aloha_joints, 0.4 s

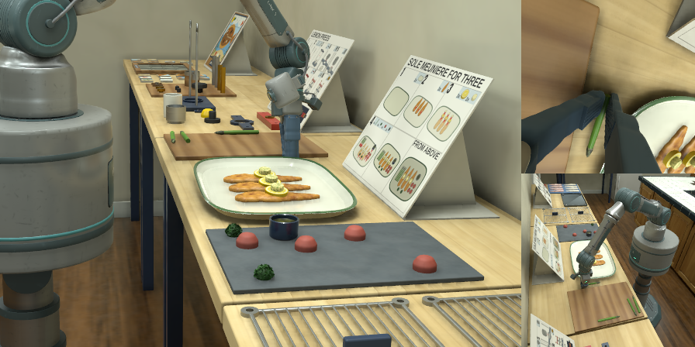R joints -23 58 81 -17 48 -140, 619 188 12, -2 -24 -97, -8 -97 24, 7. Torso joints 261. Base. Camera 9 -1530 430, 29 93 -25, 96 -29 3
[-0.395, 1.020, 1.417, -0.293, 0.836, -2.450, 0.08, 0.261, 0.000, 0.000, 0.000]

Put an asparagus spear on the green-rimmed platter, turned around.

[-0.390, 1.017, 1.424, -0.295, 0.832, -2.453, 0.05, 0.261, 0.000, 0.000, 0.000]
